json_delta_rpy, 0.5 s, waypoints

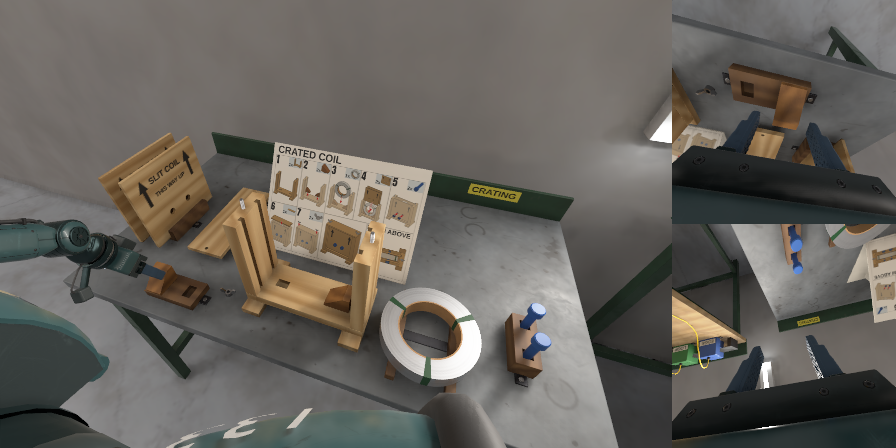R 450 -327 386, 71 0 -71, 1 100 1, 60. L 389 598 101, 41 -1 -91, 0 100 -1, 65. Base. Head 19 43. Camera 107 27 679, 69 24 -69, 33 -94 0

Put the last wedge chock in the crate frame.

{"right": {"position": {"x": 0.1, "y": 0.1, "z": 0.0}}, "left": {"position": {"x": 35.3, "y": 8.1, "z": -57.8}, "rotation": {"roll": 0.6, "pitch": -0.4, "yaw": 0.0}}, "base": {"forward": 0.0, "left": -0.1, "turn_left": 0.0}}
